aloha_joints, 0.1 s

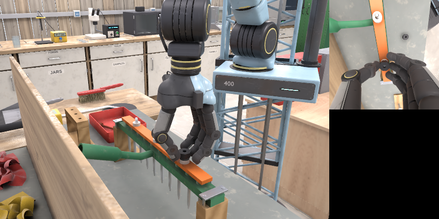R joints 21 29 20 111 -14 43 -127, 667 -49 178, 0 0 -100, -70 71 0, 22, tips 0 -22 176, 30 15 176, 0 23 178, -30 15 176. Torso joints 523. Camera 1209 144 495, -85 -38 -36, -40 92 -1
[0.363, 0.499, 0.355, 1.929, -0.248, 0.756, -2.216, 0.14, 0.000, -0.022, 0.176, 0.030, 0.015, 0.176, 0.000, 0.023, 0.178, -0.030, 0.015, 0.176, 0.523]

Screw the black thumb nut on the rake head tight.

[0.267, 0.482, 0.235, 1.933, -0.161, 0.745, -1.847, 0.05, 0.000, -0.011, 0.171, 0.030, 0.014, 0.176, 0.000, 0.013, 0.176, -0.030, 0.015, 0.176, 0.523]
